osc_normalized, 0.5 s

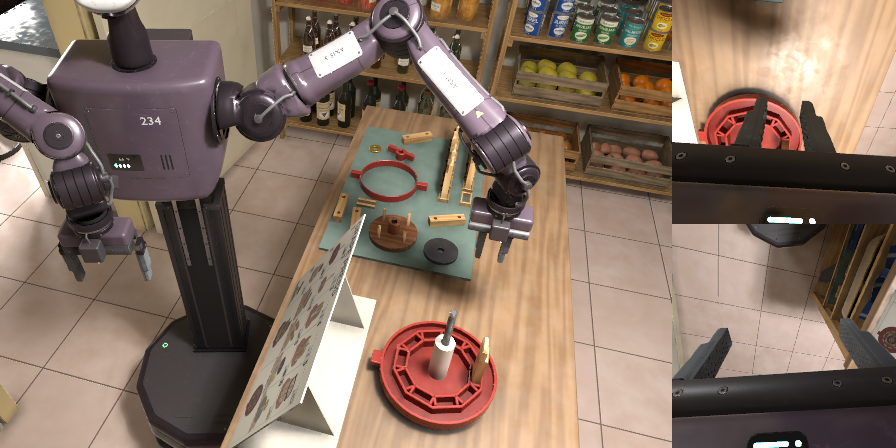R 322 -35 1097, 0 0 -100, 0 100 0, 110. L 244 679 1060, 0 1 -100, 29 96 1, 33. Base. Camera 979 338 1856, -72 3 -70, 2 100 2

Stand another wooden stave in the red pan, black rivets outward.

[0.000, 0.000, 0.000, 0.000, 0.000, 0.000, -1.00, -0.729, 0.132, 0.001, 0.000, 0.000, 0.000, 0.40, 0.000, 0.000, 0.000]
